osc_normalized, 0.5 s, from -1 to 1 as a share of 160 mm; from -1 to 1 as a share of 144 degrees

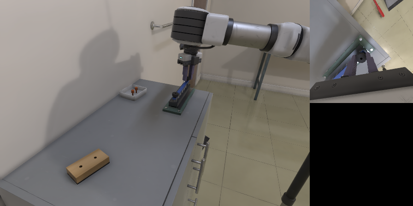R 692 -160 78, 0 0 -100, -36 -93 0, 26. Base. Camera 322 676 419, 49 -73 -48, -82 -57 3

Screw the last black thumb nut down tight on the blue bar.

[-0.001, 0.002, -0.001, 0.000, 0.000, -0.140, 0.32, 0.000, 0.000, 0.000]
